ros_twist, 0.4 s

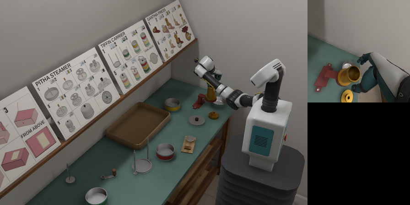R 451 -626 215, 0 0 -100, -34 -94 0, 74, tips 9 3 124, 25 91 126, 7 93 126, -10 41 58, -22 40 54. Base. Camera -122 1372 1457, 38 -73 -57, -89 -46 0

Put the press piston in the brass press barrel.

twist: {linear: {x: 0.000, y: -0.001, z: 0.006}, angular: {x: 0.00, y: 0.00, z: 0.02}}
gripper: {position: 0.070}
thumb: {thumb_x: 0.008, thumb_y: 0.006, thumb_z: 0.001}
index: {index_x: -0.001, index_y: -0.005, index_z: 0.000}
middle: {middle_x: -0.001, middle_y: -0.006, middle_z: 0.000}
ring: {ring_x: 0.001, ring_y: -0.006, ring_z: 0.014}
little: {little_x: -0.001, little_y: 0.000, little_z: 0.006}
cmd_vel: {linear: {x: 0.000, y: 0.000}, angular: {z: 0.000}}
